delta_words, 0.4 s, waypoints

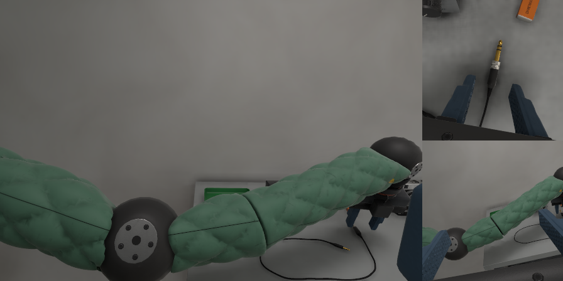R 105 28 30, -4 7 100, 100 5 3, 110. L 393 316 502, 8 93 35, 98 -1 -20, 43. Camera 356, 1 22 98, 100 -3 0

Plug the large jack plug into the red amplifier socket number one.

R near 1 tipaway 0 L right 2 down 23 away 10 tipaway 0
